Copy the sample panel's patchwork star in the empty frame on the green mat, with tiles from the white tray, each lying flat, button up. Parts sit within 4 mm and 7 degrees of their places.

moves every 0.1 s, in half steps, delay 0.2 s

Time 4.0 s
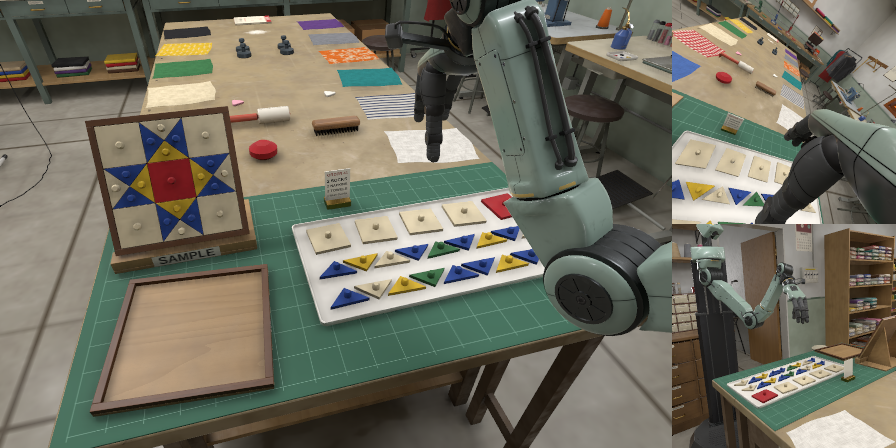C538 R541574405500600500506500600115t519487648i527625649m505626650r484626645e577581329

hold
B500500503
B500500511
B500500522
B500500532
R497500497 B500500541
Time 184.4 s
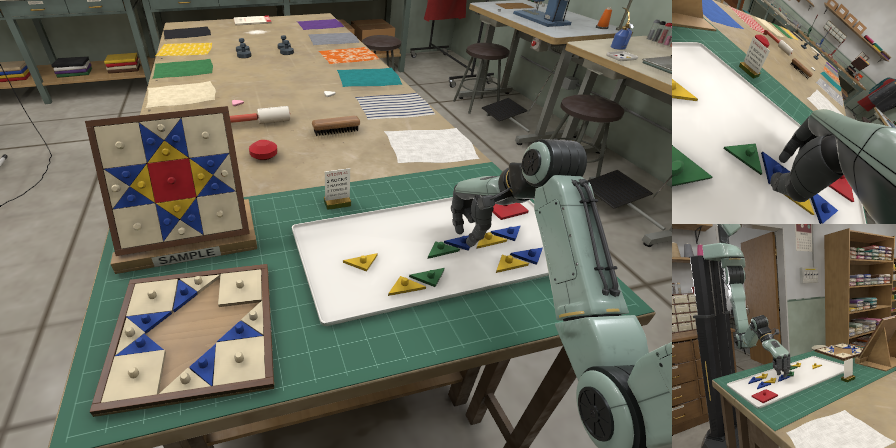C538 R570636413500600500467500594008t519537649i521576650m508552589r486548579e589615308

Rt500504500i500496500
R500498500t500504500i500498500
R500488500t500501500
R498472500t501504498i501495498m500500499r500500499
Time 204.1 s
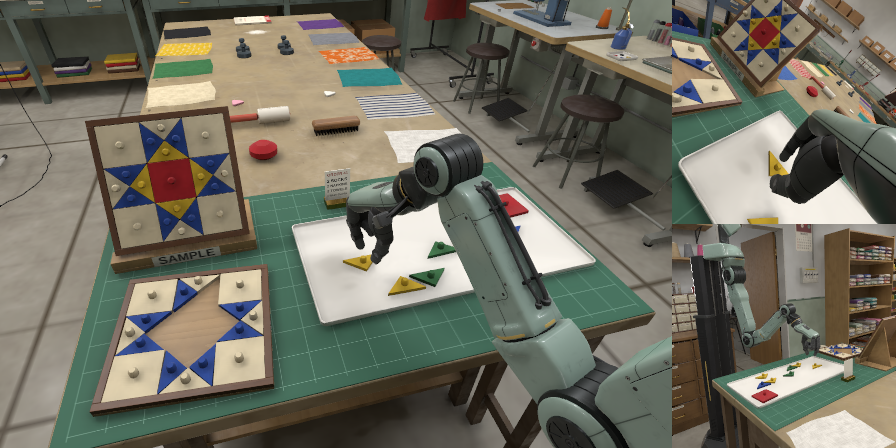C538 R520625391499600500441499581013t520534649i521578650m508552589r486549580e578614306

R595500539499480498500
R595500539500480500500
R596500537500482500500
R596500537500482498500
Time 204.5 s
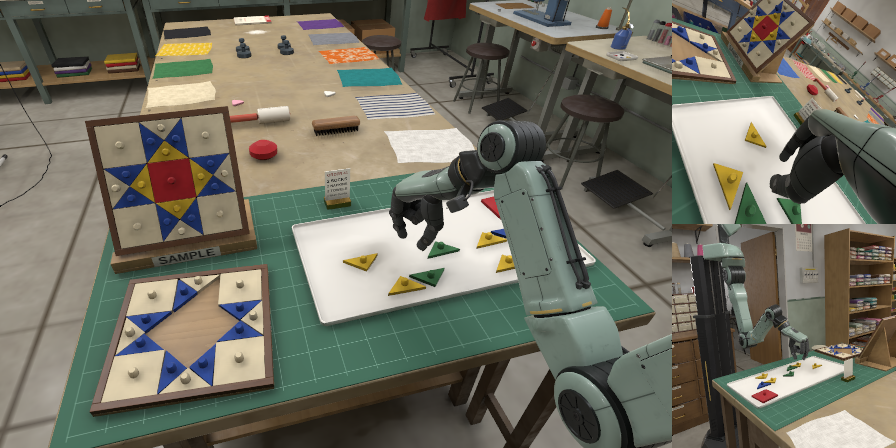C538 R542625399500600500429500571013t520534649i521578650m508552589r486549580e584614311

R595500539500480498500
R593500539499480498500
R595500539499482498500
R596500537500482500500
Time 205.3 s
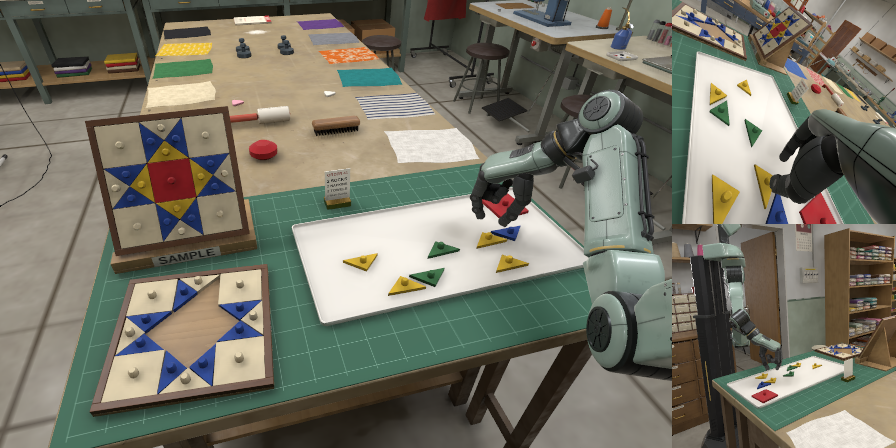C538 R585625416499600500412499547013t520534649i521578650m508552589r486549580e600606330

R532530512500494498500
R513528505
R502520500
hold
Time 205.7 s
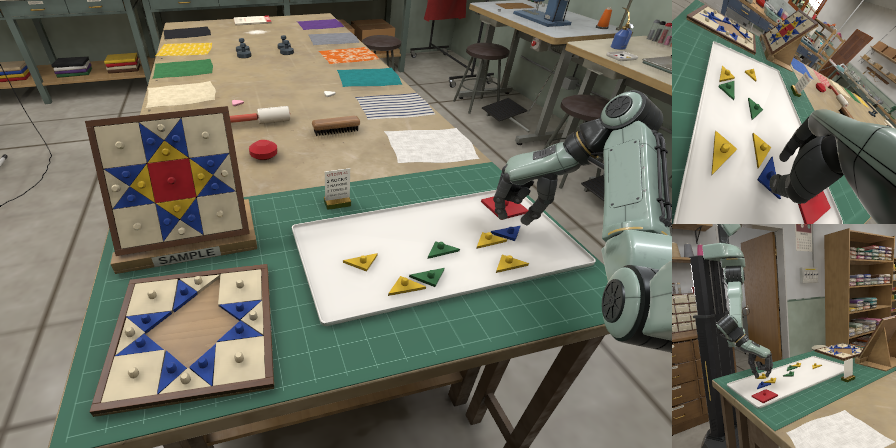C538 R597630421499600500408499539013t520534649i521578650m508552589r486549580e606602336

hold
R500500500
hold
hold
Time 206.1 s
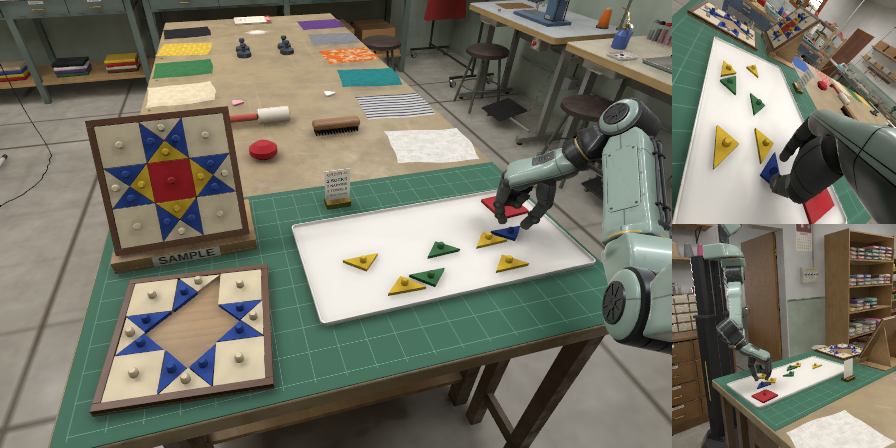C538 R597632421500600500408500539013t520534649i521578650m508552589r486549580e605602335

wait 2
R498510500t500503500i500498500
R499520498t500505500i500496500
R499520498t500505500
R500512500t500505500i501496500
R500506500t500504500i501496500
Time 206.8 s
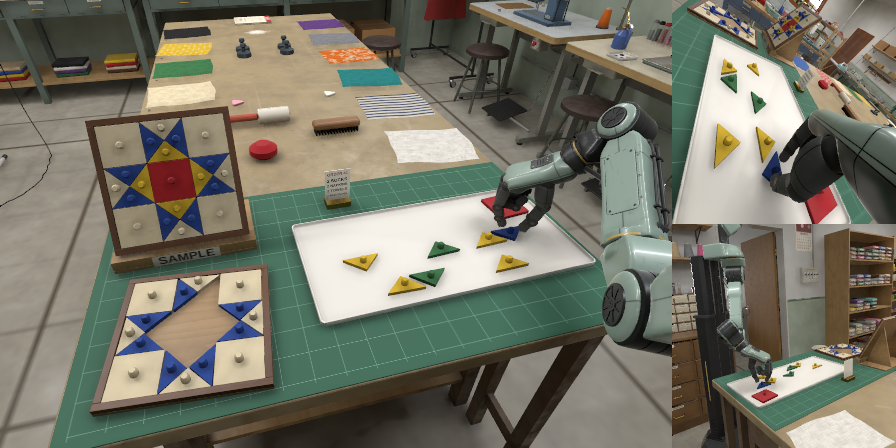C538 R597635421500600500408500539009t520536649i521576650m508552589r486549580e605603334

Rt500504500i501496500
Rt500504500i500496500
R500498500t500501500i500499500
R500488500t500504498i500496498m500500499r500500499
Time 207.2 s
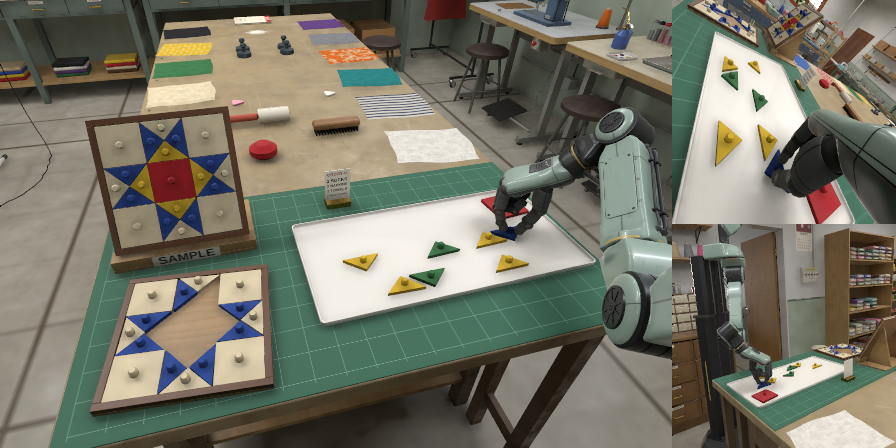C538 R597636421500600500408500539002t520541649i522572650m508553589r486549580e605603334

R498472500t500508497i501492497m500500496r500500496
R492456498500502500500t501510497i502491497
R481448493498506500500m500500496r500500496
R454452487498514500500i501492498m500500496r500500497
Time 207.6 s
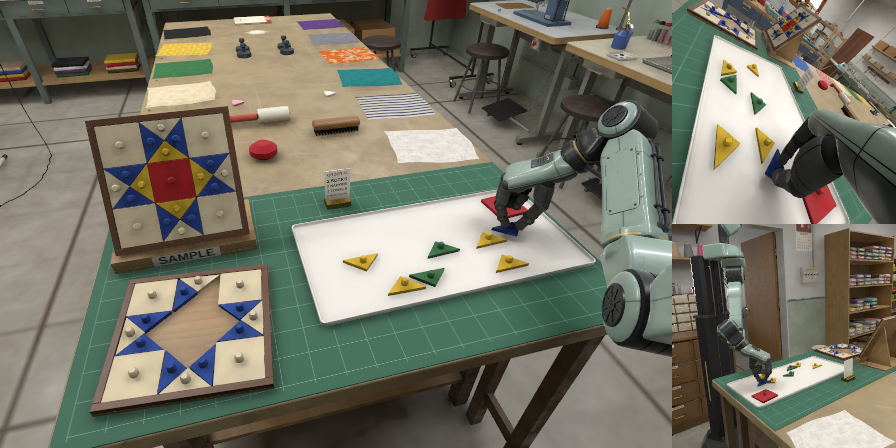C538 R597632421500600500408500539000t519542648i521571650m508553586r486549577e605603335

R427464478500522500500m500500496r500500497
R408480472500528500500m500500496r500501497
R398492469500532500500
R396498469500532500500m500500496r500501497
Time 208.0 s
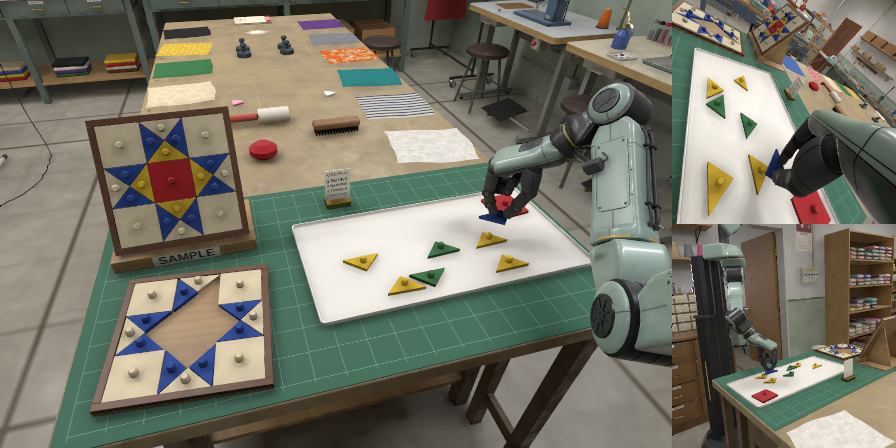C538 R585623417500600500414500551000t519543648i522571650m508553581r486549573e601605332

R398500469500532502500
R398500469501532502500m500501497r500501497
R398500469502532500500
R396500469500532500500
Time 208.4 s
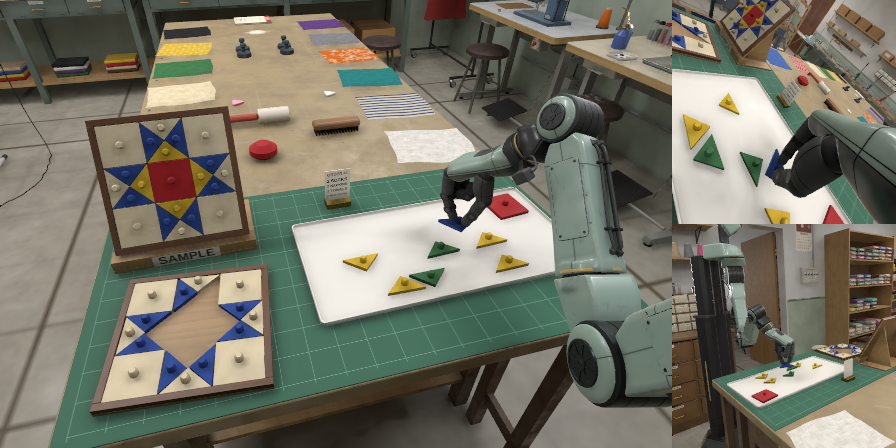C538 R562622410500600500430501571000t519543648i521571650m508553577r486550569e591610322

R396500471500532502500
R398500471501532502500
R398502469500532500500
R398500469500532500500
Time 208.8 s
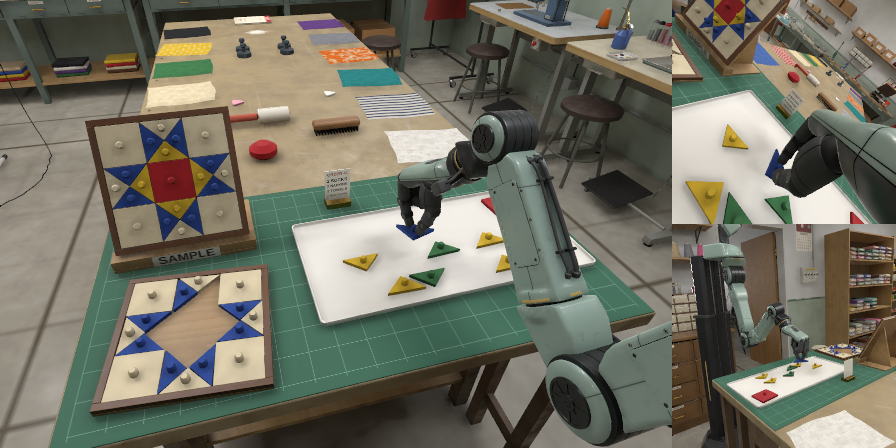C538 R538622404500600500450500586000t519543648i521571650m508554576r486551568e582613314

R398498469502532500500
R398500469500532500500
R396500469500532502500
R398500469500532502500
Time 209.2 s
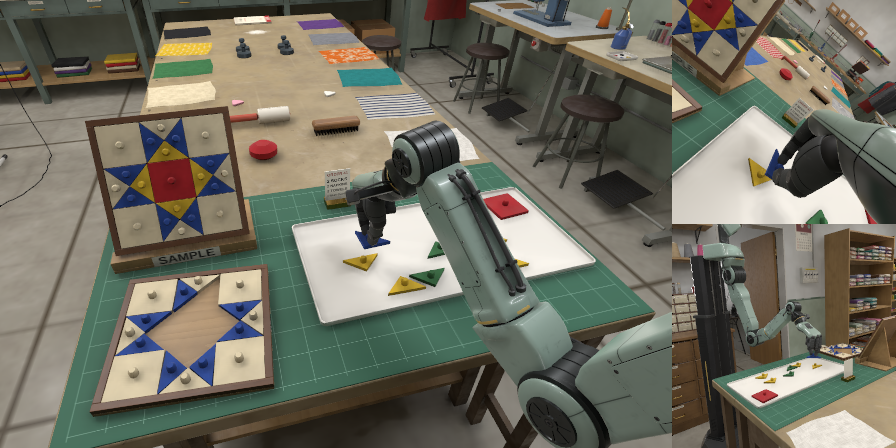C538 R516622397501600500473500596000t519543648i521571650m508554576r486551568e572612311

R398500469500532500500
R398498469500532500500
R396498469500532500500
R398500471500532500500
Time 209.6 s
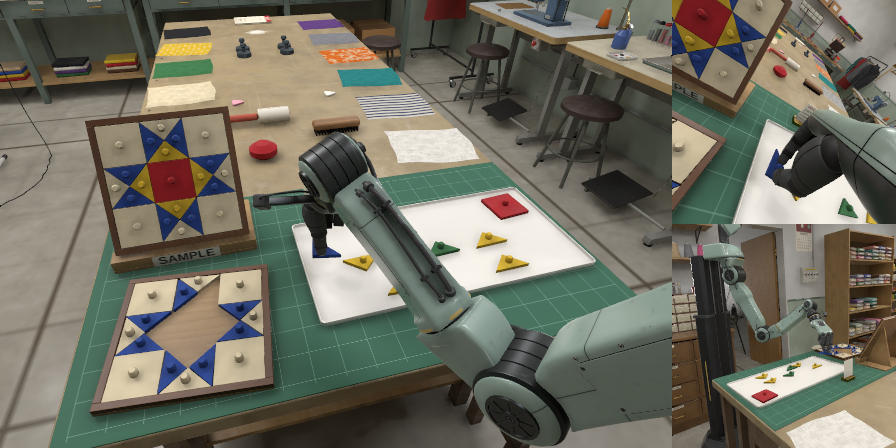C538 R493622391500600500498500600000t519543648i521571650m508554576r486551568e558608313

R400500472500530500500
R406498471501528502500
R412498473501528502500
R422500475500526500500
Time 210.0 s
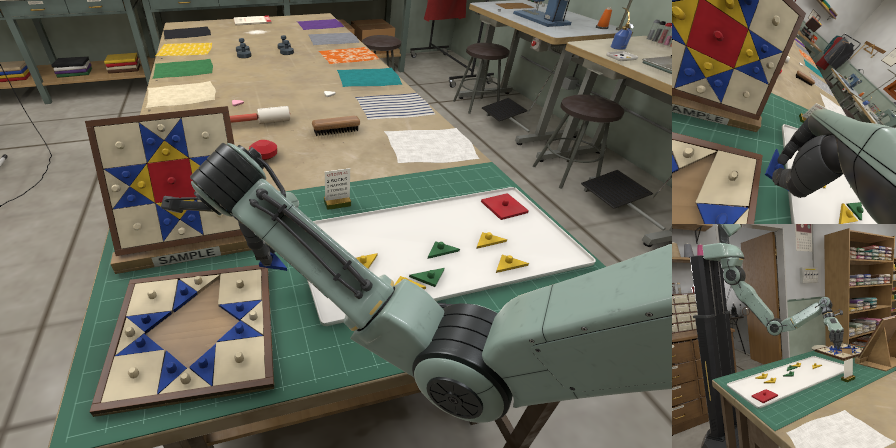C538 R470622384501600500523500597000t519543648i521571650m508554576r486551568e539598314

R431502479500522500500
R436504483500520502500t503508497r500501499
R444510484500516502500
R454520487500512502500
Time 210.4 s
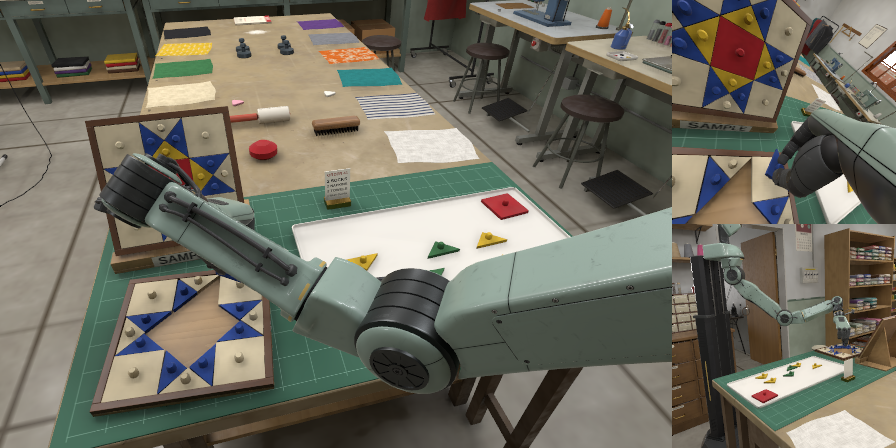C538 R453623379501600500541499591000t519543648i521571650m508554576r486551568e523585315

R471526491500510502500
R488528497
R498520500
hold
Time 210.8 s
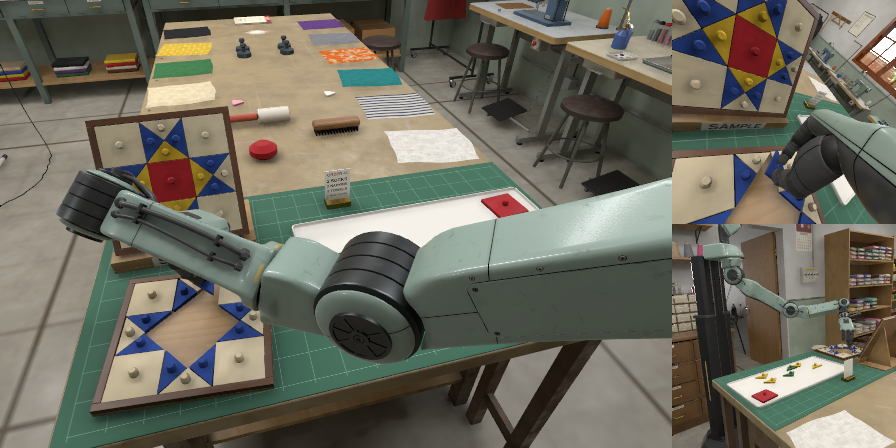C538 R444628377500600500550500587001t520543648i521571650m508554576r486552567e513573316

hold
hold
hold
hold
hold
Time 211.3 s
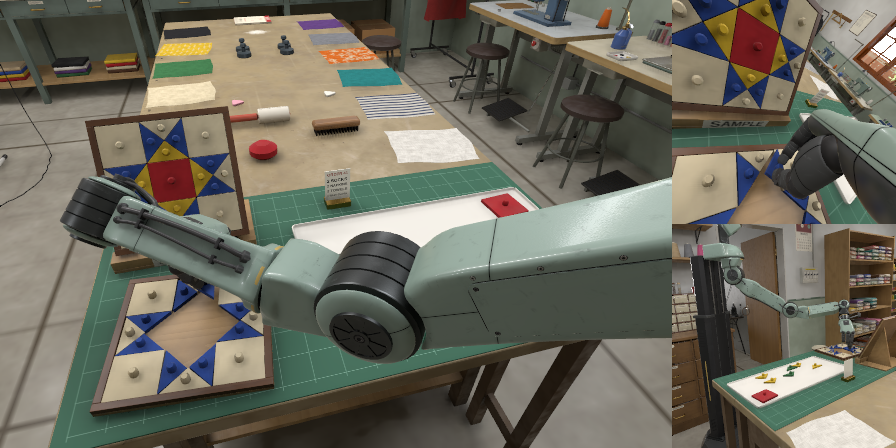C538 R444630377500600500550500587001t520543648i521571650m508554576r486552567e513573316

R502510500500506500500
R504520501500510500500
R501522502500508500500
R500518502
R501512504
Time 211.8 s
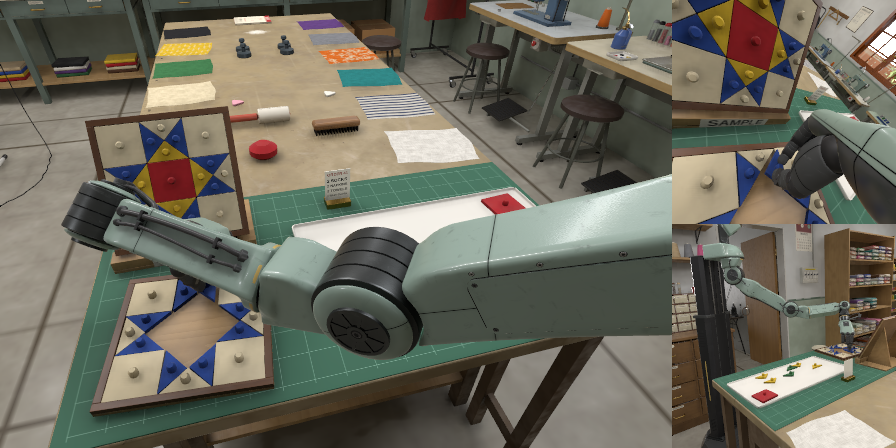C538 R445632377500600500553500585001t520543648i521571650m508554576r486552567e512572316

R502508507
R502504509
R502504507
R503504505
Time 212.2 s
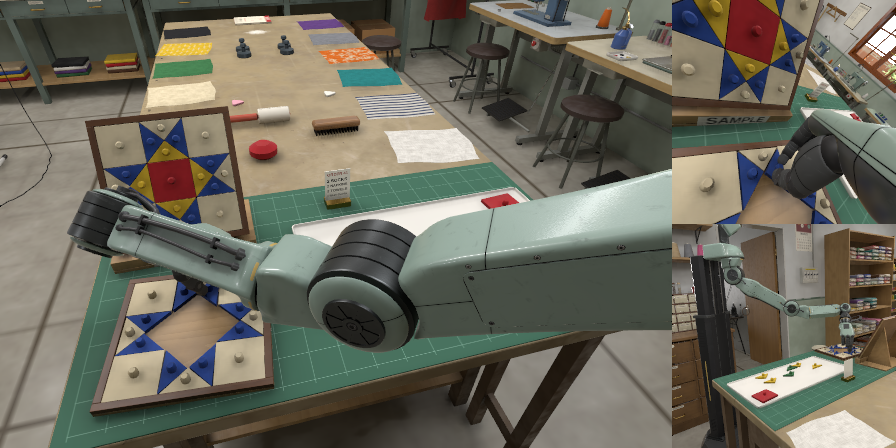C538 R445635378500600500554500584001t520543648i521571650m508554576r486552567e511570317

hold
R502502500
hold
hold
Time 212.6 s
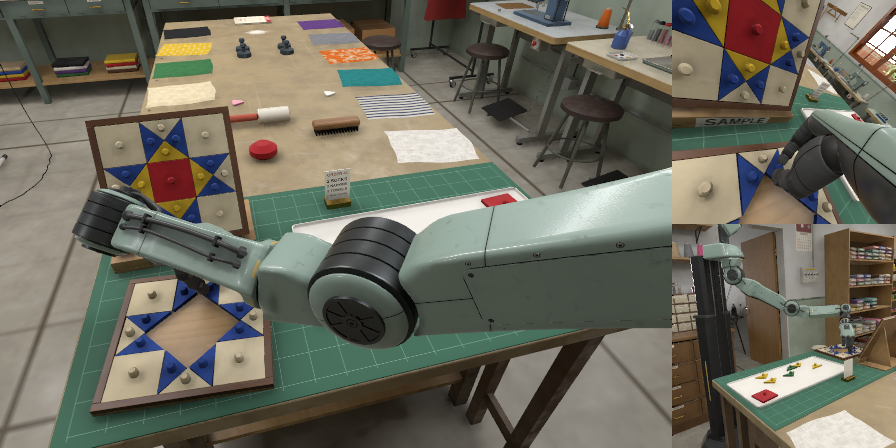C538 R445636379500600500554500584001t520542648i522570650m508554576r486552567e511570317

Rt501506499i501494498
Rt500502499i500498499
Rt500500499i500501500
Rt500500499
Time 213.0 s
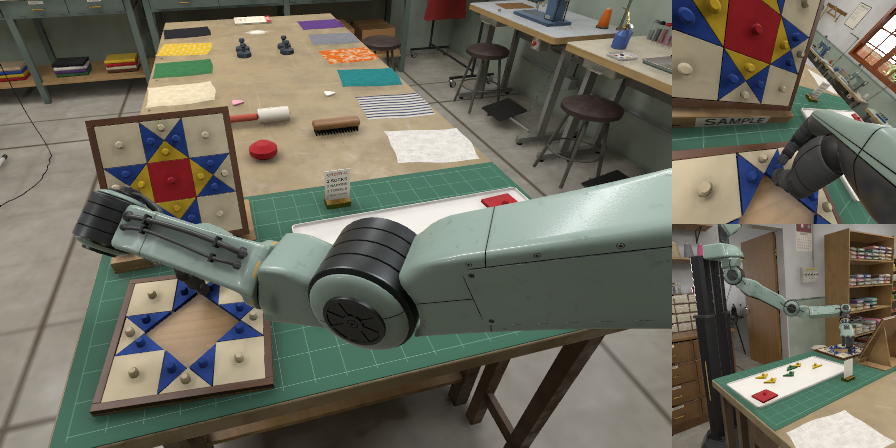C538 R445636379500600500554500584001t520542648i522570650m508554576r486552567e511570317

Rt500499500i500501500
Ri499502500
Rt500497500i499504500
Rt500495500i499507500m500499503r500499504
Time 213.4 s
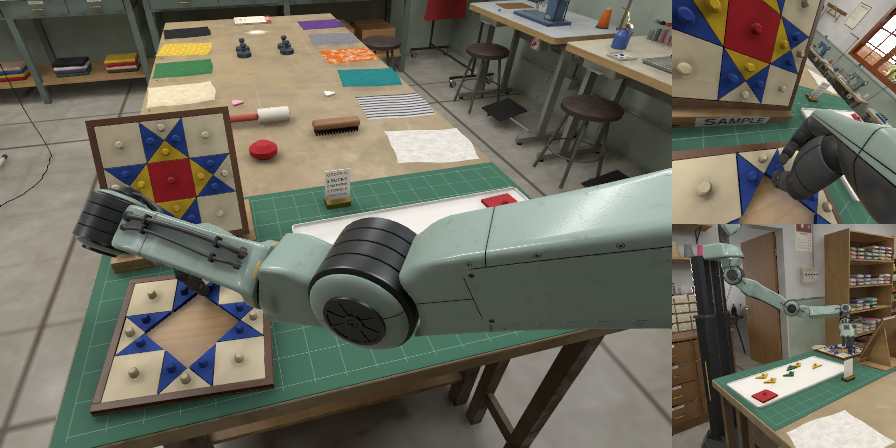C538 R445636379500600500554500584003t520540648i522571650m508554576r486552567e511570317

Rm500497505r500499506
Rt500497501m500499508r500499506
R500496500r500499506
R500482500m500500504r500499506
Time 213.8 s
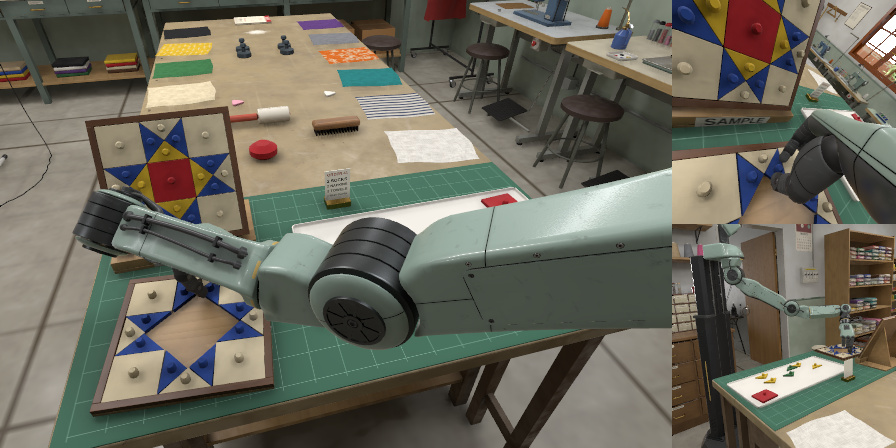C538 R445636379500600500554500584010t520536648i521578650m508552579r486551571e511570317

R502468500i500499500m499500503r500498505
R513464505500494500500
R527466509500490498500m500500503
R538472511500488498500
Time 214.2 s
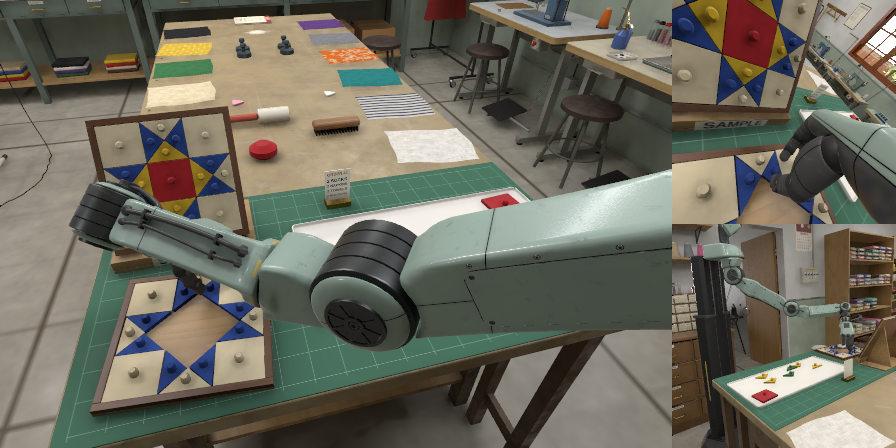C538 R445632379500600500554500584012t520534649i520579650m508552585r486549578e512571317

R548480514500482500500m500501503
R556490516500480500500
R562494517500478500500
R571496519500474500500
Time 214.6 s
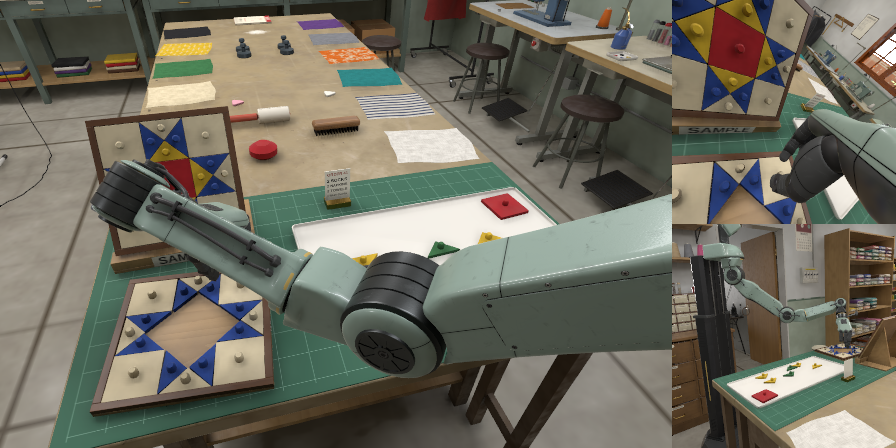C538 R453626381500600500545500589012t520534649i521578650m508552588r486548579e521582316

R583500522499472498500
R589502523499468498500
R594502527500466500500
R596502527500466500500
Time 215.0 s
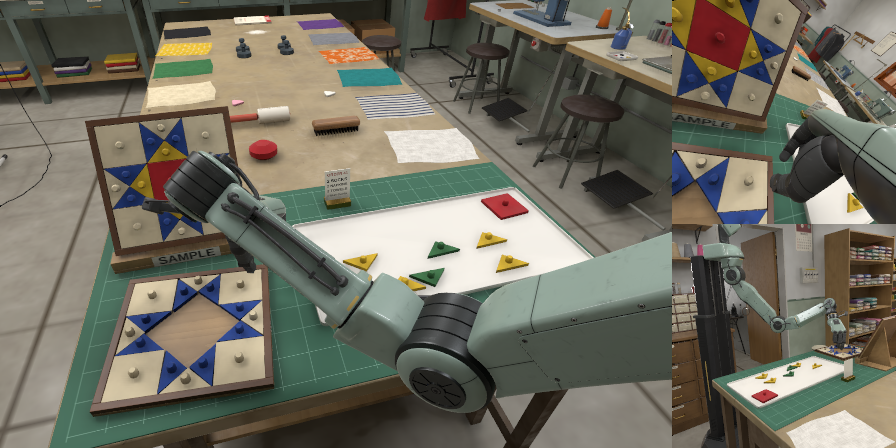C538 R469625385500600500527500596012t520534649i521578650m508553590r486548579e536596315

R596500527500466500500
R596500527500466500500
R594502527500466500500
R591504524500470500500
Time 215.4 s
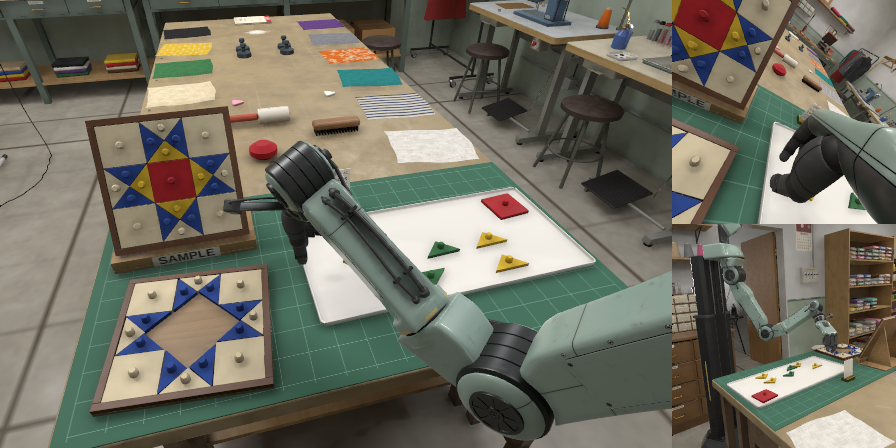C538 R490625391500600500500500600012t520534649i521578650m508553590r486548579e555606313

R581508522500472500500
R562518517500478498500
R544528513500486498500
R521530507500492500500
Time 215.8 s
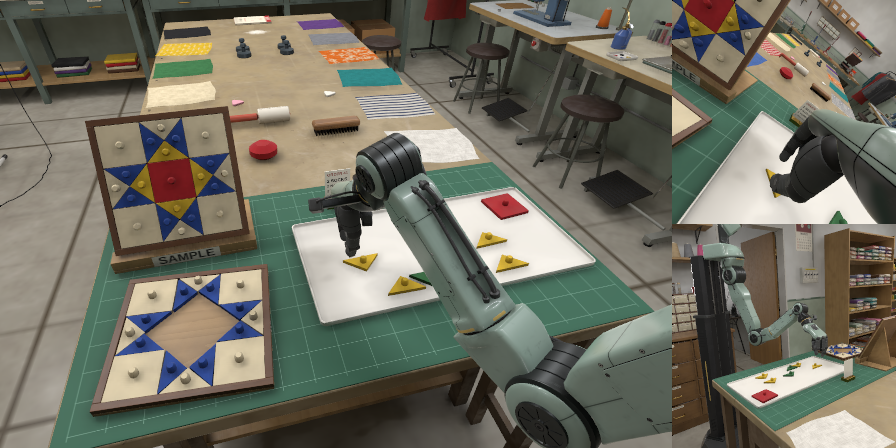C538 R510626396500600500476500597012t520534649i521578650m508553590r486548579e569612311

R506528501
R502516500
hold
R500500500
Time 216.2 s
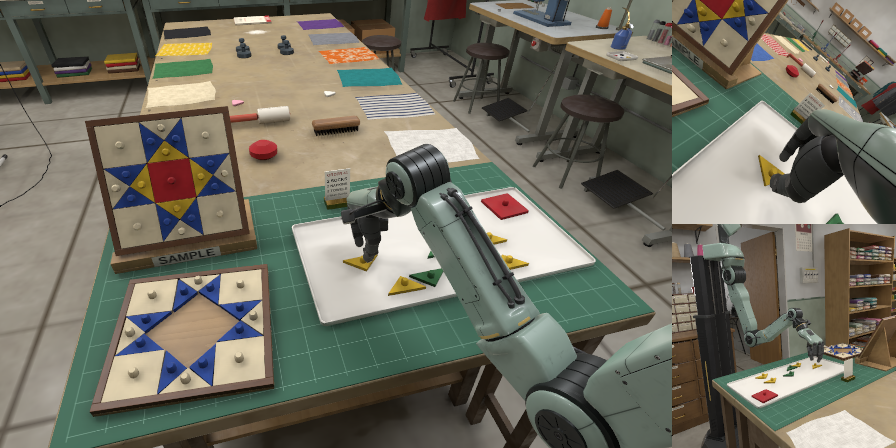C538 R516632398500600500468500595012t520534649i521578650m508553590r486548579e574613308

hold
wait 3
R500510498t500503500i500498500
R500520498t500505500i500496500
R500520500t500505500
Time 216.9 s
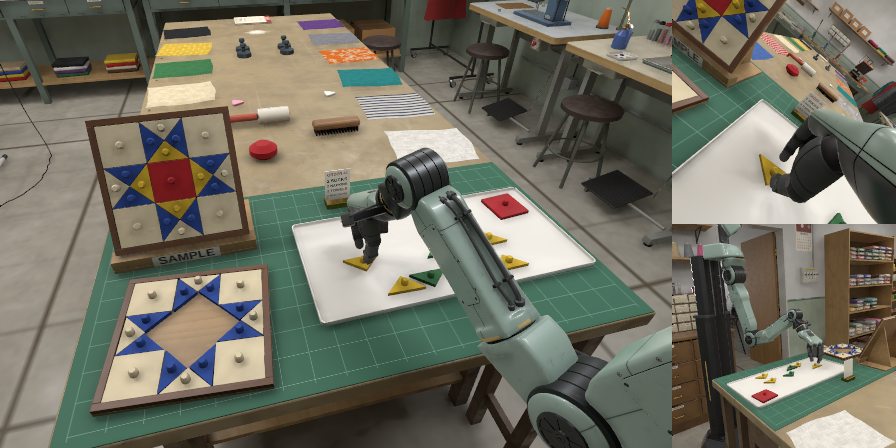C538 R516632398500600500469500595012t520534649i521578650m508553590r486548579e574613308

R500514500t500505500i501496500
Rt500505500i501496500
Rt499505500i500496500
Rt500505500i500496501
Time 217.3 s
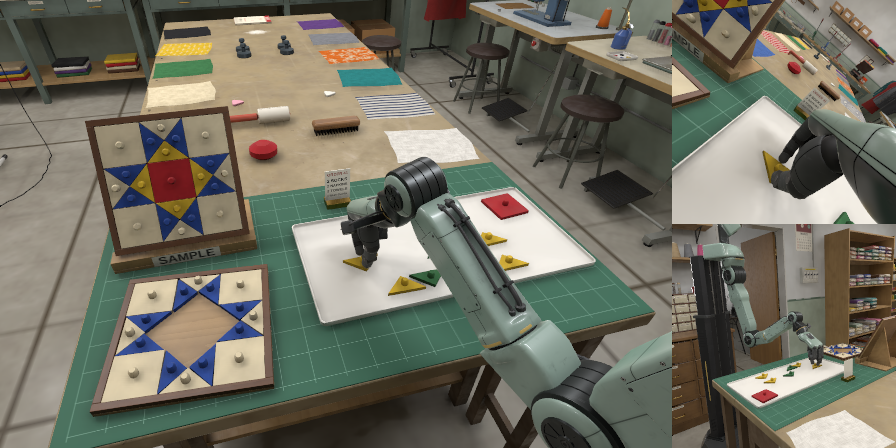C538 R516636398500600500469500595004t520540649i521574650m508553590r486548579e575614306

R500498502t500503499i500498499
R500488502t501506497i501494497m500500497r500501498
R500474500t501510496i502491496m500499496r500500496
R495458497500496500500m500500496
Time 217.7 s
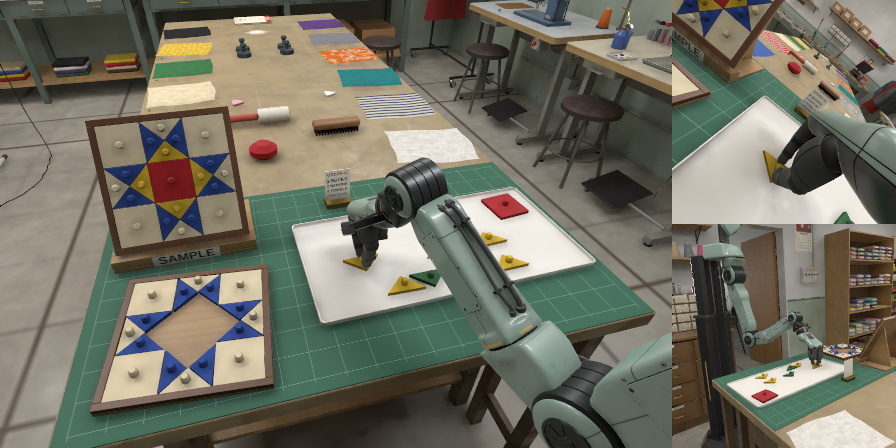C538 R516636398500600500469500595001t519542649i521572651m508553590r486548579e575614306

R487450493500492500500m500500496r500500497
R473456483500482500500m500500496r500500497
R459466474500472500500m500500496r500501497
R452480470500468500500m500500496r500501497
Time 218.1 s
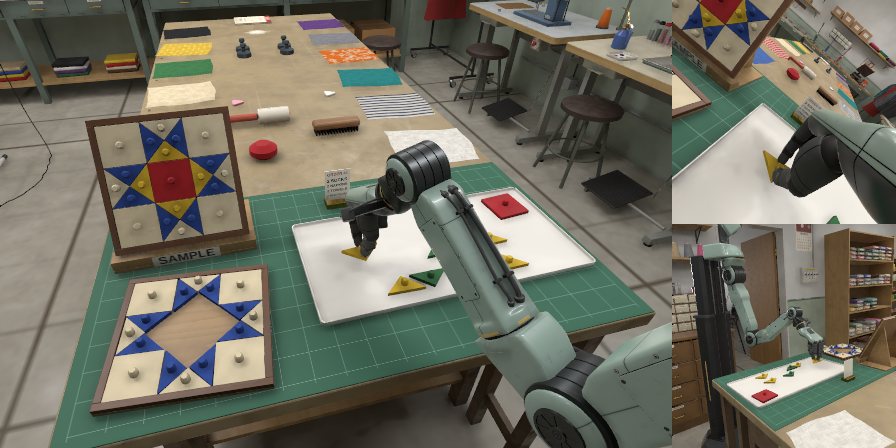C538 R515628397500600500466500594000t520543648i522571650m508553585r486548575e573613309

R448488469500466500500m500500496r500501497
R446494468498466500500
R446498467498464500500m500500497r500501497
R448500467500464502500
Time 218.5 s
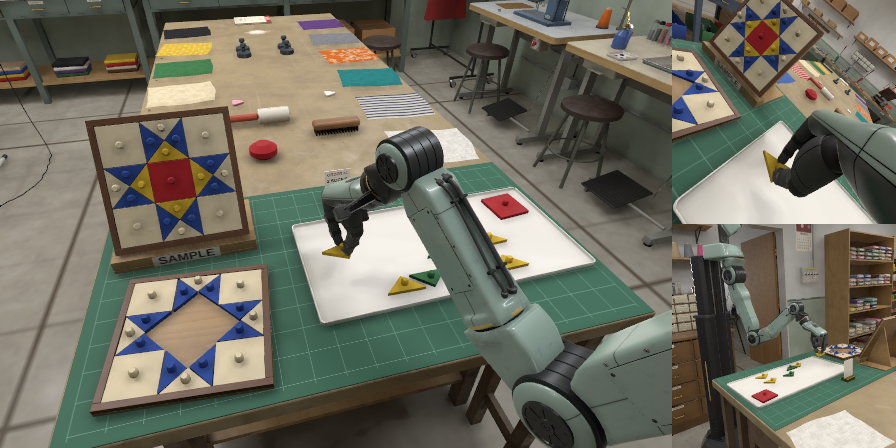C538 R505623391500600501445500583000t520543648i522571650m508553580r486549571e570612311

R448500467500466502500m500501498r500501498
R448498469500466502500
R446500468500464502500
R446500467500464502500
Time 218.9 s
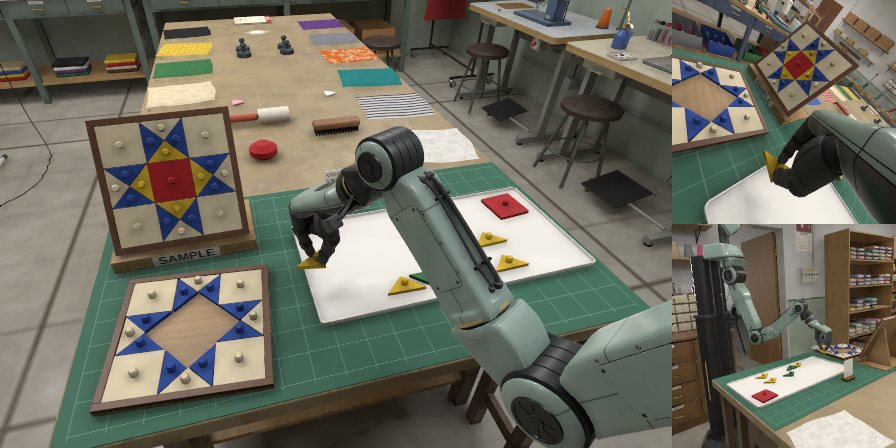C538 R493622384501600500424500566000t520543648i522571650m508553577r486551568e566610312

R448500467498466500500
R448500467498466500500
R448500469500466502500
R448500469500464502500
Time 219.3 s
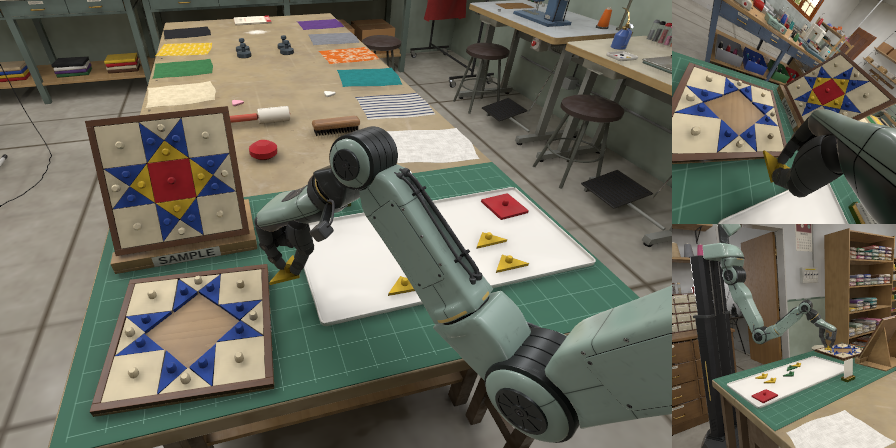C538 R481623376501600500409501542000t520543648i522571650m508554576r486551568e561608314

R448498469500464502500
R448500467500466502500
R448502467500466502500
R452504470500468500500
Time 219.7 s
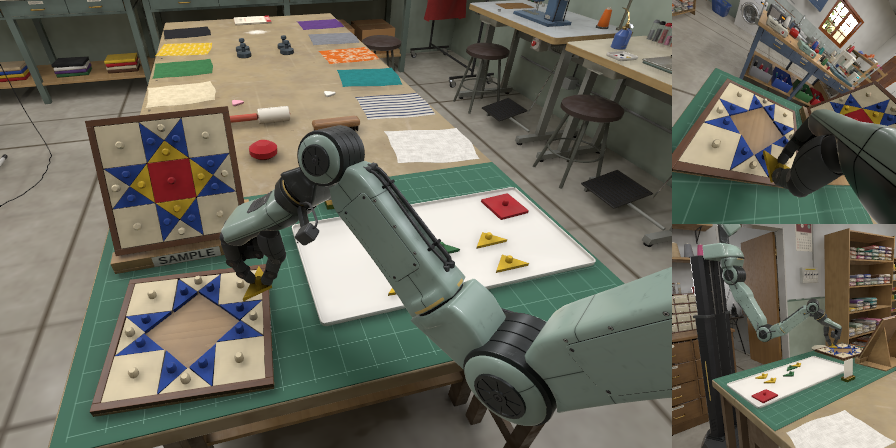C538 R469622369500600500401500516000t520543648i522571650m508554576r486551568e555605317

R455508473498472500500
R464516479498476501500
R475524484500482502500
R488526491
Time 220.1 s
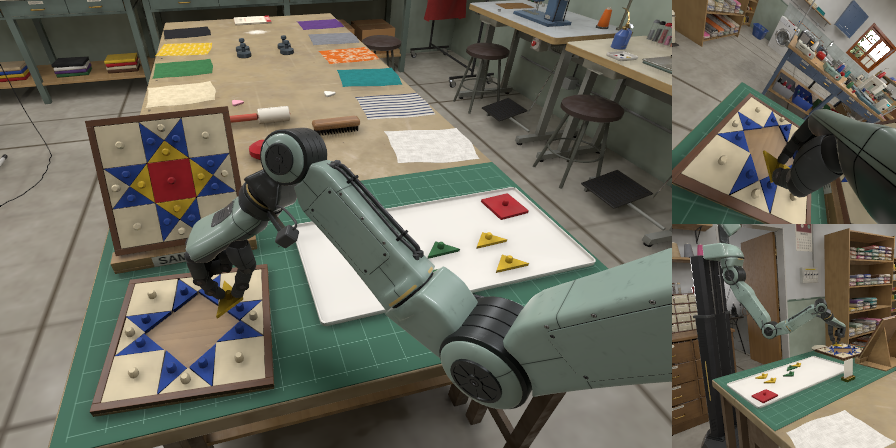C538 R458624363501600500400501491000t520543648i522571650m508554576r486551568e548601320

R497524497
R500516500
hold
hold
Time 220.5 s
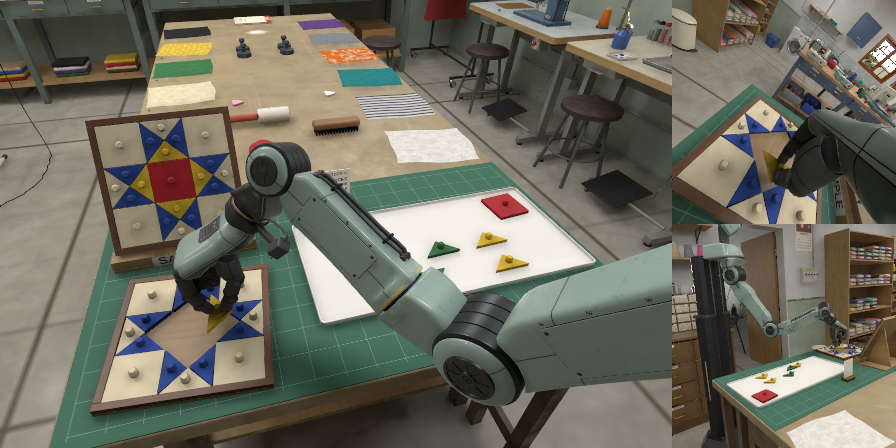C538 R454629360500600500401500483000t520543648i522571650m508554576r486551568e546600320

hold
hold
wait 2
R502508499500498500500
R504518499500496500500
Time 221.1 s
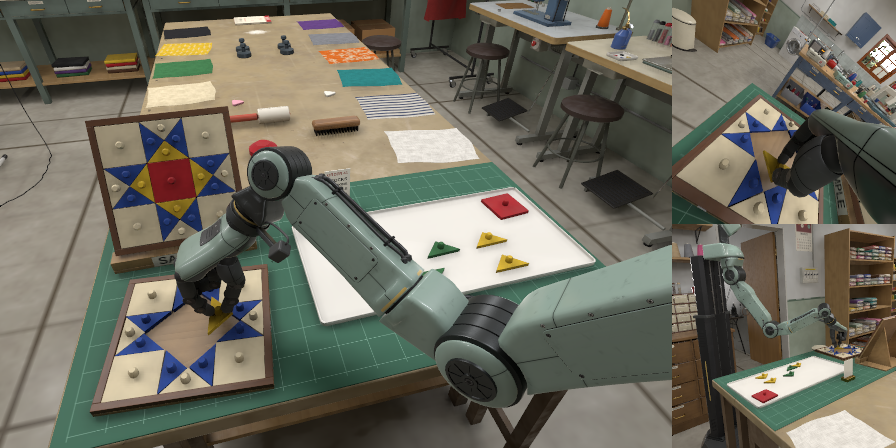C538 R454630360500600500401500483000t520543648i522571650m508554576r486551568e547600320

R504522499t502508498r500501500
R502518500
R504514501
R506510501
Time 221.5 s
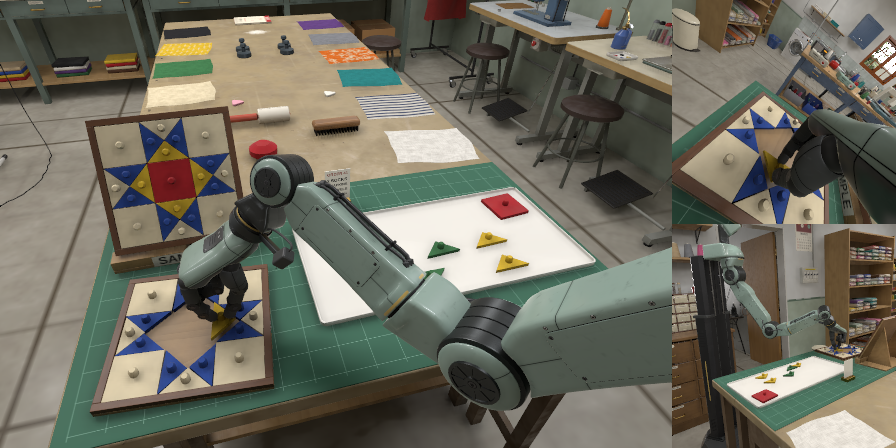C538 R455634360500600500402500482000t520543648i522571650m508554576r486551568e548601319

R508506502
R508502502
R506502501
R502504500
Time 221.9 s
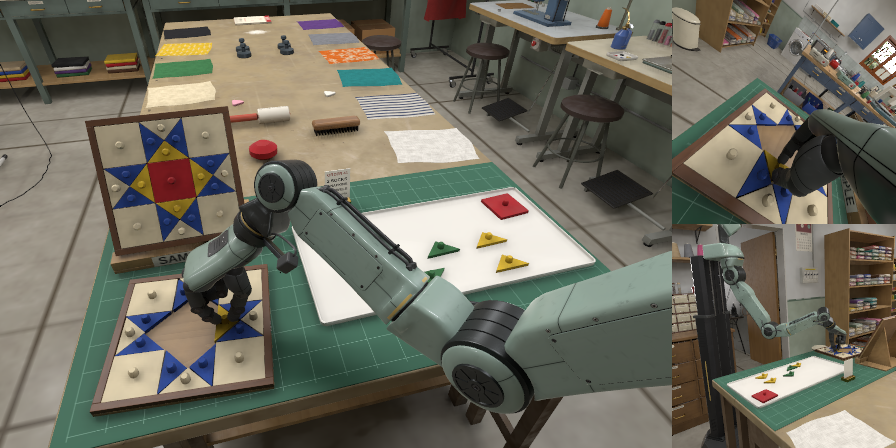C538 R456635361500600500402500482000t521543648i522571650m508554576r486552568e549602319

hold
hold
hold
Rt500504499i500496499
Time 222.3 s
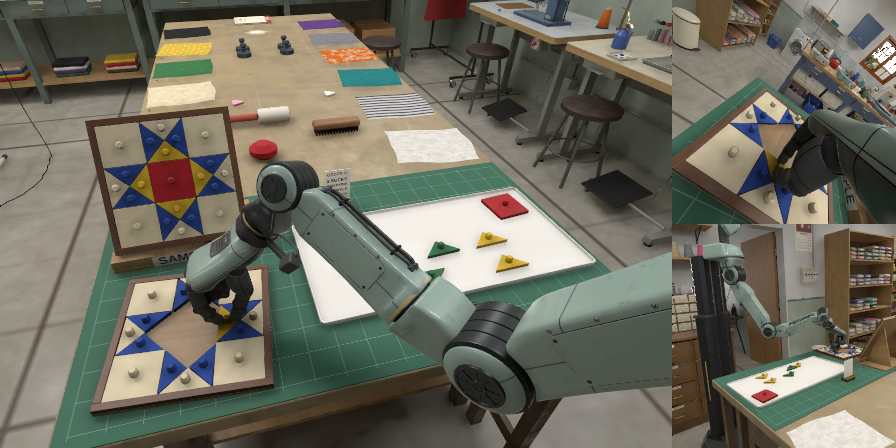C538 R457636361500600500402500482000t520543648i522571650m508554576r486552568e549602319

Rt501500500i500499500
Rt500499500i500501500
hold
Rt500499500i500501500
Rt500499500i500501500
